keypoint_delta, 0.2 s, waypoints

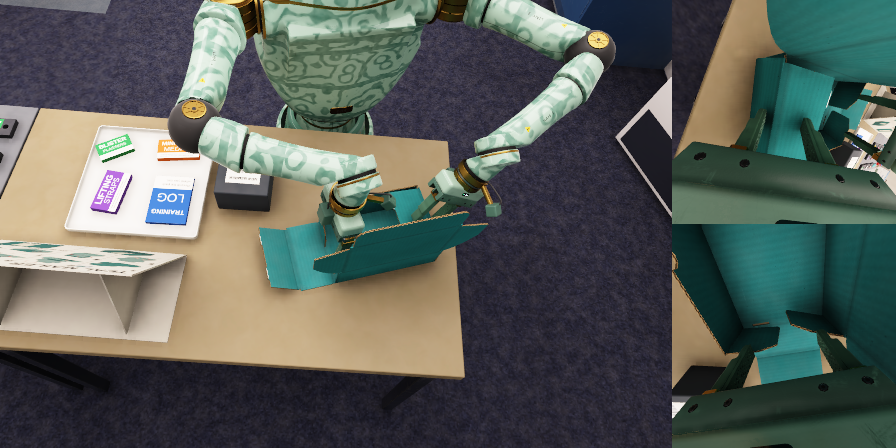R 48 900 447, -16 99 -6, 32 -1 -95, 88. L 256 903 498, -49 83 -26, -82 -54 -18, 49. Base. Camera 1745, 6 88 46, 100 -6 0

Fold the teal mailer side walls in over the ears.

R498510499499499506501500497 L452509501595545470592494471 B500500500
